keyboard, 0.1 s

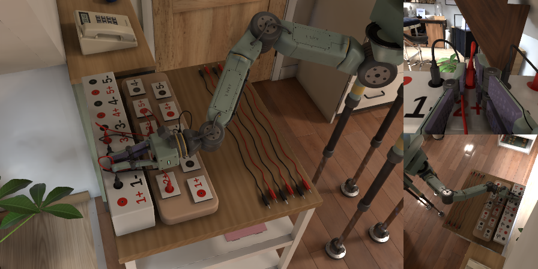R -179 800 608, -94 7 -32, -32 -5 95, 12. Base. Camera 920, 3 75 66, 100 -4 0

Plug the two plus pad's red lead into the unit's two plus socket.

> f3 x12
